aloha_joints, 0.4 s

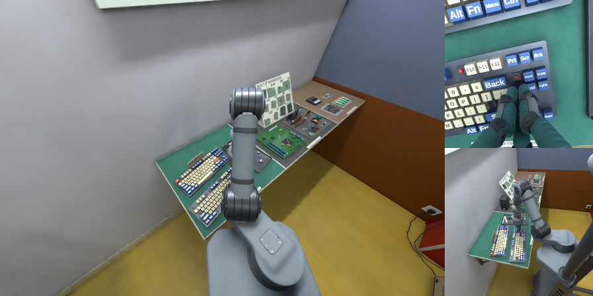R joints -31 42 34 130 -5 19 93, 477 23 46, 0 0 -100, 95 -31 0, 4. Torso joints 853. Base. Camera 18 158 790, 66 -9 -74, -13 -99 0
[-0.533, 0.730, 0.585, 2.273, -0.086, 0.324, 1.616, 0.03, 0.853, 0.000, 0.000, 0.000]

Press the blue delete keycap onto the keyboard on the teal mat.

[-0.538, 0.736, 0.637, 2.262, -0.077, 0.279, 1.630, 0.00, 0.853, 0.000, 0.000, 0.000]
